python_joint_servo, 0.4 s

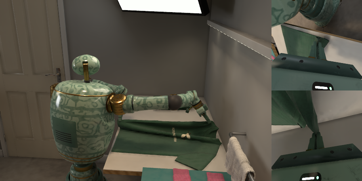R joints 120 72 -122 76 87 -87 108, 519 -675 937, 13 -58 -80, 95 30 -6, 4. L joints 96 5 -94 97 135 -90 42, 332 -88 899, -40 -17 -90, 87 24 -43, 5. Torso joints 258. Base. Camera -1091 -990 1708, 83 45 -33, 47 -88 -1
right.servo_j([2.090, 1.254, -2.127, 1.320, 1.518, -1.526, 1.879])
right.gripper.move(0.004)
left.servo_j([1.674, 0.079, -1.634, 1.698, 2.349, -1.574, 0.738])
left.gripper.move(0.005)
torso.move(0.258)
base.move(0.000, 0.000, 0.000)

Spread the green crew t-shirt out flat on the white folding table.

right.servo_j([1.999, 1.151, -2.121, 1.201, 1.538, -1.441, 1.845])
right.gripper.move(0.000)
left.servo_j([1.646, 0.082, -1.642, 1.619, 2.384, -1.605, 0.687])
left.gripper.move(0.000)
